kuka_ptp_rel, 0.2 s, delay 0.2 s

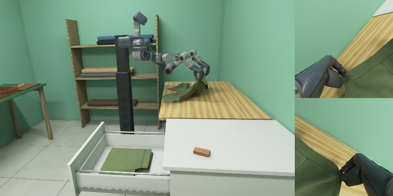R joints -62 78 87 99 -61 -57 -26, 564 -149 373, 8 -2 -100, 97 -24 8, 0, tips 15 37 125, 21 52 126, 2 47 126, -13 47 122, -27 49 110. L joints 10 52 -28 74 23 -78 2, 652 106 371, 8 -1 -100, -94 33 -8, 0, tips 15 -38 124, 21 -49 125, 6 -51 126, -13 -47 122, -28 -49 109. Torso joints 585. Base. Camera 350 -1801 747, -13 94 -30, 99 12 -4

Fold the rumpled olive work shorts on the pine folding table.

R: PTP_REL {A1 2.26, A2 2.86, A3 -1.67, A4 -1.89, A5 0.10, A6 -1.36, A7 -3.72}
L: PTP_REL {A1 0.60, A2 1.71, A3 0.89, A4 1.64, A5 -0.70, A6 -2.49, A7 2.08}
SET_torso({t1 1.4})
